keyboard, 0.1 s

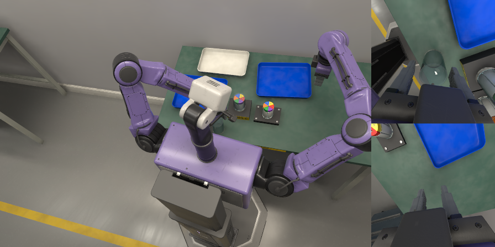R 345 1065 692, 0 100 0, 40 0 91, 34. L -72 1190 595, 0 100 0, 73 0 68, 72. Base. Camera 1257, -16 88 45, 98 17 0

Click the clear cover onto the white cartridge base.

L> a1 r1 w1 x26
